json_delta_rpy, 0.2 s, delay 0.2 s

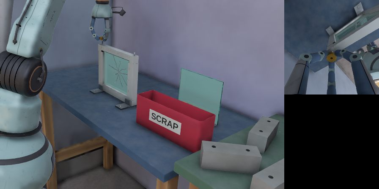R 345 385 255, 0 1 -100, -78 -63 0, 21, tips 0 -19 146, 16 8 146, -16 9 146. Base. Camera -85 -907 512, 42 83 -36, 90 -43 5

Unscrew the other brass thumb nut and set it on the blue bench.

{"arm": {"position": {"x": -10.4, "y": 34.2, "z": -0.3}, "rotation": {"roll": -0.1, "pitch": 0.4, "yaw": -15.1}, "grip": 0.04}}
